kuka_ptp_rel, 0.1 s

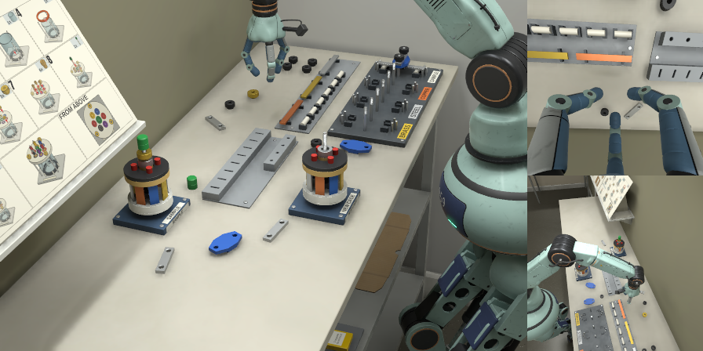R joints 46 36 81 7 59 -82, 391 -413 131, 0 1 -100, 85 53 0, 42, tips 0 -29 147, 25 14 146, -25 14 147. Torso joints 279. Base. Camera 636 1422 977, -10 -84 -52, -99 15 -4

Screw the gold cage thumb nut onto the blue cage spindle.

PTP_REL {A1 0.95, A2 3.92, A3 -5.64, A4 -0.35, A5 1.75, A6 -6.60}
